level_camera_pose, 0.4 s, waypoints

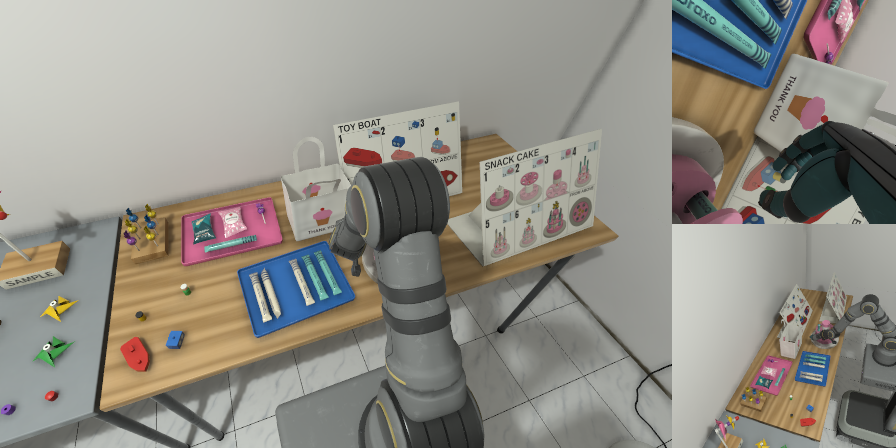R 67 651 565, 65 54 53, -73 28 62, 22, tips 13 22 104, 18 57 105, 4 57 105. Base. Camera 775, 0 75 66, 100 0 0
R517663391565554553427528562022t500500500i500500500m500500500 B500500500

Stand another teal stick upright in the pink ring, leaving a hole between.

R499668387536585538407532516023i500501499m500501500
